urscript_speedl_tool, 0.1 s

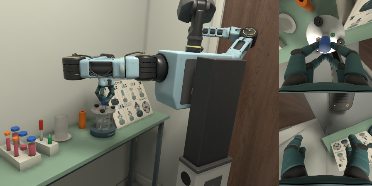R 336 136 1355, 0 100 0, -86 0 -51, 112, tips 19 -66 131, 19 66 131, -19 66 131, -19 -66 131. L -166 336 1129, 0 100 0, 81 0 58, 22, tips 19 18 130, 19 -20 131, -19 -4 131, -19 4 131. Base. Camera 546, 2 24 97, 100 -8 0

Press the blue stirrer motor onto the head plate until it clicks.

speedl(in_tool([0.000, 0.000, 0.000, 0.00, 0.00, 0.00]), a=5) # right
rq_move(0) # right
set_thumb([0.000, 0.000, 0.000]) # right
set_index([0.000, 0.000, 0.000]) # right
set_middle([0.000, 0.000, 0.000]) # right
set_ring([0.000, 0.000, 0.000]) # right
speedl(in_tool([0.005, 0.006, 0.013, 0.00, 0.00, 0.00]), a=5) # left
rq_move(239) # left
set_thumb([0.000, 0.000, 0.000]) # left
set_index([0.000, 0.000, 0.000]) # left
set_middle([0.000, 0.000, 0.000]) # left
set_ring([0.000, 0.000, 0.000]) # left
set_base([0.000, 0.000, 0.00])
